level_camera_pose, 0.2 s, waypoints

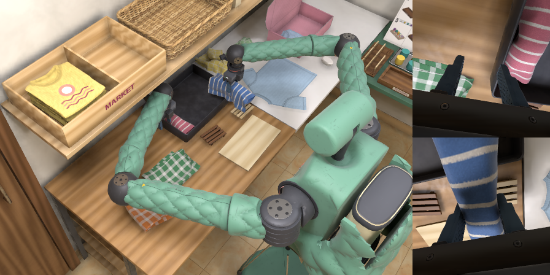R 179 1509 1460, 0 100 0, 61 0 79, 43. L -137 1556 1262, 0 100 1, 64 -1 77, 49. Base. Camera 2474, 3 80 61, 100 -4 0
R545877615500600500561500579043 L466889566500600501564499577049 B500500500

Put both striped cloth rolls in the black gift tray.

R536877619500600500561500580040 L460888544500600500568500573049
